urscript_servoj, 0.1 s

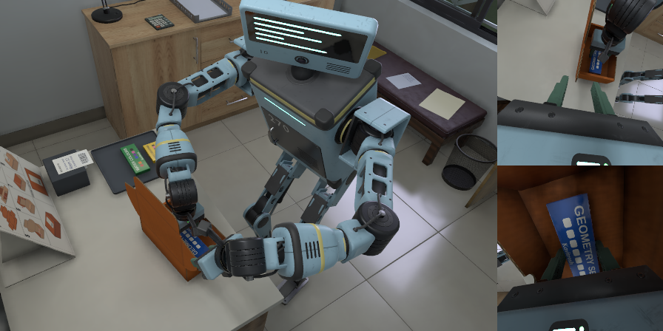R joints 114 5 -106 70 95 -74 -25, 545 3 24, -1 0 -100, 100 0 -1, 56. L joints 119 39 -85 66 124 -79 -64, 624 193 228, 1 -64 -77, -100 -1 0, 44. Torso joints 417. Base. Camera 955 610 1081, -52 -48 -71, -73 68 8
servoj([1.9948, 0.0857, -1.8584, 1.2250, 1.6575, -1.2984, -0.4422]) # right
rq_move(126) # right
servoj([2.0687, 0.6800, -1.4770, 1.1518, 2.1720, -1.3757, -1.1120]) # left
rq_move(153) # left
set_torso([0.417])
set_base([0.000, 0.000, 0.0000])

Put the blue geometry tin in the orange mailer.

servoj([1.9894, 0.0828, -1.8633, 1.2202, 1.6544, -1.2917, -0.4431]) # right
rq_move(98) # right
servoj([2.0698, 0.6804, -1.4766, 1.1523, 2.1722, -1.3765, -1.1112]) # left
